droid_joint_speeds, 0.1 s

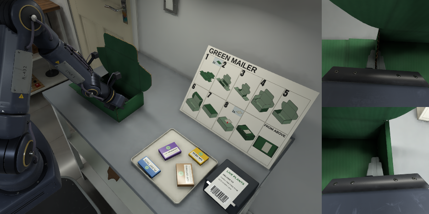R joints -47 54 -37 116 56 -12 -44, 511 -114 22, 58 -12 -80, 9 -97 21, 0. L joints -47 55 -41 112 -54 -2 77, 523 97 18, 52 1 -85, 3 -100 1, 2. Torso joints 472. Base. Camera 90 -736 711, 52 52 -68, 71 -70 1

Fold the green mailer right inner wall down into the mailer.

[0.00, 0.02, 0.01, -0.01, -0.01, -0.01, 0.01, 0.99, 0.00, 0.00, 0.00, 0.00, 0.00, 0.00, 0.00, 1.00, 0.000, 0.000, 0.000, 0.00]
